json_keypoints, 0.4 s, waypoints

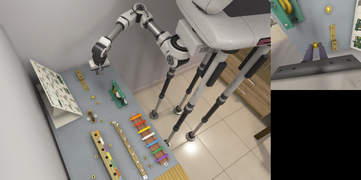R 665 -146 138, 3 -18 -98, 99 16 0, 19. Base. Camera 761 652 1056, -25 -54 -81, -95 29 10
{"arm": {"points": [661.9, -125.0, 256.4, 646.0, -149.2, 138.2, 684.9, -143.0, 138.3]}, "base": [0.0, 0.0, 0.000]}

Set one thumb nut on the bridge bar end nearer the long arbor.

{"arm": {"points": [596.4, -67.6, 281.6, 586.0, -88.6, 163.5, 606.0, -88.6, 163.5]}, "base": [-0.3, -0.3, 0.000]}
